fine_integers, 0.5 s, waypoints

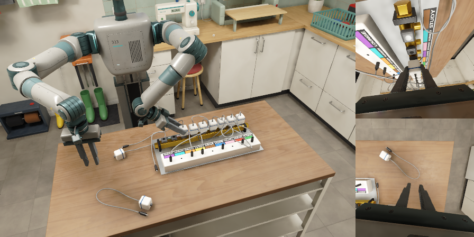R 730 -249 204, 0 0 -100, -14 -99 0, 29. L 546 172 104, 1 71 -70, -100 1 -1, 39. Base. Camera 1502 -71 949, -77 18 -62, 27 96 -5
72978,-24906,20358,-31323,2241,67,2851,54553,17238,10367,-17470,17567,7252,3900,0,0,0

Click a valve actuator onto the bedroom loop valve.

73114,-24818,20278,-31334,2242,95,2851,54357,17586,8879,-17571,17713,7208,2899,-10,39,1
